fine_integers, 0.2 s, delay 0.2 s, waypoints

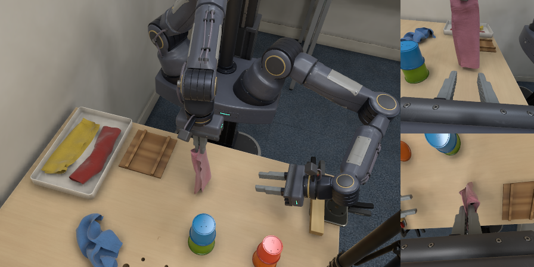R 481 56 235, 0 7 -100, 0 -100 -7, 3. L 460 240 134, 0 -94 -34, -100 0 0, 36. Base. Camera 1049 193 988, -63 -16 -76, -31 95 6
48086,5575,23544,-30679,71,66,292,46016,24046,13425,14583,-14670,10210,3645,0,0,0

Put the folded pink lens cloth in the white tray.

49473,1689,27810,-30439,2855,-210,351,46019,24046,13425,14584,-14671,10209,3645,0,-60,1
